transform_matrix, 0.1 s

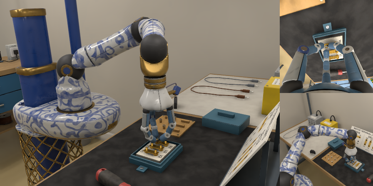R 539 -128 48, 0 0 -100, 74 -67 0, 15, tips 0 -15 146, 13 8 147, -13 8 147. Base. Camera 900 -715 402, -55 78 -31, 83 56 -5
matrix: 0.673 0.740 0.004 0.539 0.740 -0.673 -0.001 -0.128 0.001 0.004 -1.000 0.048; gripper: 0.015; thumb: 0.000 -0.015 0.146; index: 0.013 0.008 0.147; middle: -0.013 0.008 0.147
base: 0.000 0.000 0.000

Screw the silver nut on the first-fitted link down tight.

matrix: 0.248 0.969 0.001 0.539 0.969 -0.248 -0.003 -0.128 -0.003 0.001 -1.000 0.048; index: 0.013 0.007 0.147
